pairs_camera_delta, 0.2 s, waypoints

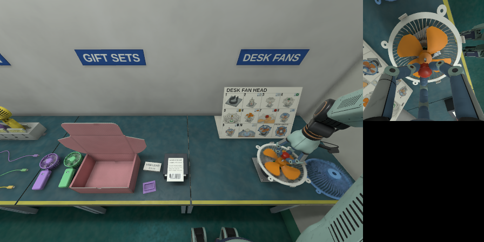R 461 148 586, 0 67 74, -86 37 -34, 22, tips 0 -16 145, 18 11 146, -17 11 145. Base. Camera 708, 0 -67 -74

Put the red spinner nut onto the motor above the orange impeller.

position x=+7 y=+7 z=+0 rotation rx=+0.0 ry=-1.3 rz=-2.2 grip=-1 thumb thumb_x=+0 thumb_y=+27 thumb_z=-18 index index_x=-38 index_y=-21 index_z=-31 middle middle_x=+38 middle_y=-20 middle_z=-30
